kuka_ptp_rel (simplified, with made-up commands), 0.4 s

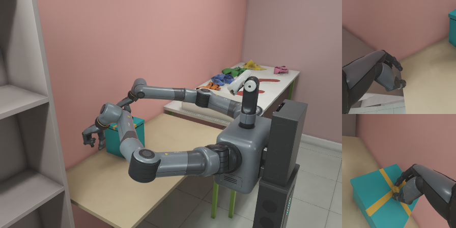R joints 90 31 -68 54 80 -63 17, 777 -47 957, -2 -1 -100, 91 42 -2, 9, tips 17 28 124, 25 63 125, 6 43 69, -13 41 61. L joints 80 84 -68 108 71 -72 61, 641 301 992, 0 0 -100, -97 -23 0, 16, tips 17 -24 124, 26 -69 125, 6 -43 75, -13 -40 66. Torso joints 514. Base. Camera -288 1114 1698, 49 -77 -42, -84 -54 1

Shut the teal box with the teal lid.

R: PTP_REL {A1 -0.34, A2 0.09, A3 0.05, A4 0.15, A5 -0.14, A6 0.53, A7 -0.27}
R: GRIP(0.0)
L: PTP_REL {A1 0.02, A2 -0.08, A3 -0.01, A4 -0.08, A5 -0.01, A6 -0.02, A7 -0.02}
L: GRIP(16.2)
